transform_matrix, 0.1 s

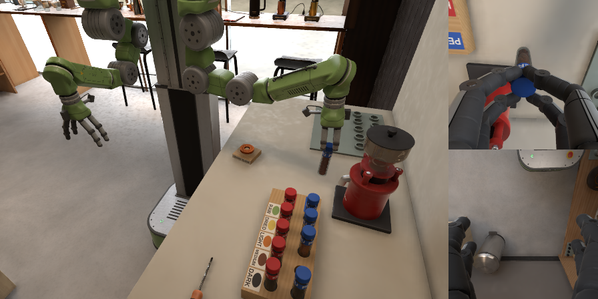R 338 -190 159, 0 0 -100, 0 100 0, 126, tips 18 -74 147, 18 74 147, -18 74 147, -18 -74 147. L 144 657 171, 0 10 -99, -100 -1 0, 0, tips 20 6 145, 18 -9 145, -18 -10 145, -18 11 146. Base. Camera 929 590 711, -74 -29 -61, -34 94 -3
right matrix: -1.000 0.000 -0.002 0.338 0.000 1.000 -0.003 -0.190 0.002 -0.003 -1.000 0.159; gripper: 0.126; thumb: 0.018 -0.074 0.147; index: 0.018 0.074 0.147; middle: -0.018 0.074 0.147; ring: -0.018 -0.074 0.147
left matrix: 0.007 -1.000 -0.004 0.144 -0.995 -0.007 0.104 0.657 -0.104 0.004 -0.995 0.171; gripper: 0.000; thumb: 0.020 0.006 0.145; index: 0.018 -0.009 0.145; middle: -0.018 -0.010 0.145; ring: -0.018 0.011 0.146
base: 0.000 0.000 0.000

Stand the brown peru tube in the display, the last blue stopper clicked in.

right matrix: -1.000 0.000 -0.001 0.338 0.000 1.000 -0.001 -0.190 0.001 -0.001 -1.000 0.159
left matrix: 0.002 -1.000 -0.003 0.188 -0.995 -0.002 0.097 0.634 -0.097 0.003 -0.995 0.171; thumb: 0.018 -0.001 0.141; index: 0.018 0.005 0.138; middle: -0.018 0.005 0.139; ring: -0.018 -0.005 0.138
